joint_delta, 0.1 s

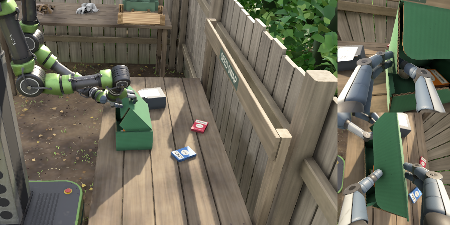R joints -6 3 94 29 -109 -10, 506 -51 209, 39 59 -71, 87 3 50, 47, tips 0 -34 145, 12 28 146, -12 31 147. L joints -5 -12 65 121 -51 -44, 496 105 136, 99 -12 -9, -12 -99 0, 0, tips 0 8 143, 12 -8 145, -12 -8 146. Torso joints 809. Base. Camera 516 -1494 1048, 11 85 -52, 99 -9 6

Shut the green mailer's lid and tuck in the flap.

R500500500500502499484t500506499i500497500m500495499 L501499501497499503503t500503500i500497500m500497500 B500500500
